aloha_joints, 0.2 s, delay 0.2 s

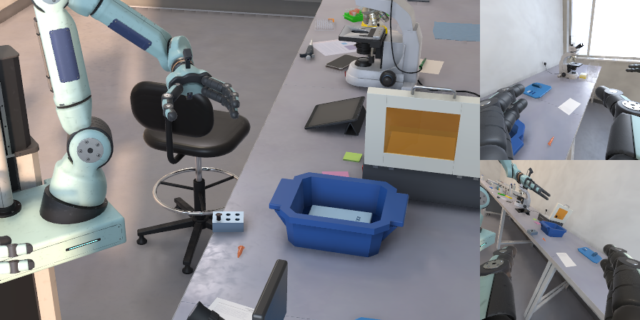R joints 16 22 -2 112 33 97 -96, 523 -125 1139, 7 99 -12, 94 -2 34, 152, tips 0 -92 177, 15 90 178, -15 90 178. L joints 68 -33 -6 142 47 94 -64, 357 404 1245, 95 -25 -17, -25 -97 3, 130, tips 0 77 177, 15 -75 178, -15 -75 178. Torso joints 478. Camera 1847 -428 1998, -75 47 -46, 53 85 -1
[1.183, -0.569, -0.111, 2.475, 0.825, 1.637, -1.112, 0.85, 0.000, 0.077, 0.177, 0.015, -0.075, 0.178, -0.015, -0.075, 0.178, 0.272, 0.376, -0.031, 1.963, 0.578, 1.689, -1.672, 1.00, 0.000, -0.092, 0.177, 0.015, 0.090, 0.178, -0.015, 0.090, 0.178, 0.478]

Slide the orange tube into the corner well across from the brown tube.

[1.185, -0.333, 0.042, 2.380, 0.968, 1.388, -1.161, 0.68, 0.000, 0.067, 0.177, 0.015, -0.057, 0.178, -0.015, -0.057, 0.178, 0.273, 0.376, -0.031, 1.961, 0.577, 1.690, -1.673, 1.00, 0.000, -0.092, 0.177, 0.015, 0.090, 0.178, -0.015, 0.090, 0.178, 0.478]
